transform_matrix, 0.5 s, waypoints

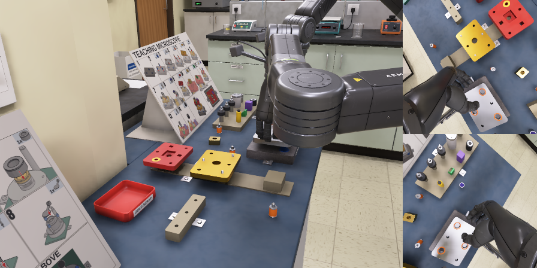R 437 -74 99, 8 62 -78, 0 -79 -62, 35, tips 15 22 124, 21 72 125, 4 73 125, -13 73 122, -27 75 109. L 438 70 99, 8 -61 -78, 0 -79 62, 47, tips 15 -16 125, 21 -79 127, 4 -76 126, -13 -69 120, -27 -73 109. Base. Camera 265 906 439, 36 -84 -40, -92 -38 -2
right matrix: 0.996 0.001 0.084 0.437 -0.051 -0.786 0.616 -0.074 0.067 -0.618 -0.784 0.099; gripper: 0.035; thumb: 0.015 0.022 0.124; index: 0.021 0.072 0.125; middle: 0.004 0.073 0.125; ring: -0.013 0.073 0.122; little: -0.027 0.075 0.109
left matrix: 0.997 0.001 0.081 0.438 0.051 -0.787 -0.614 0.070 0.063 0.616 -0.785 0.099; gripper: 0.047; thumb: 0.015 -0.016 0.125; index: 0.021 -0.079 0.127; middle: 0.004 -0.076 0.126; ring: -0.013 -0.069 0.120; little: -0.027 -0.073 0.109
base: 0.000 0.000 0.000

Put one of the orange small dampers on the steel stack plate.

right matrix: 0.996 0.001 0.084 0.437 -0.051 -0.786 0.616 -0.075 0.067 -0.618 -0.784 0.099; thumb: 0.015 0.021 0.124; index: 0.021 0.071 0.125; ring: -0.012 0.072 0.121
left matrix: 0.997 -0.004 0.078 0.437 0.044 -0.791 -0.610 0.069 0.064 0.611 -0.789 0.100; gripper: 0.096; thumb: 0.016 0.012 0.123; index: 0.024 -0.106 0.124; middle: 0.006 -0.106 0.126; ring: -0.010 -0.039 0.070; little: -0.021 -0.038 0.063
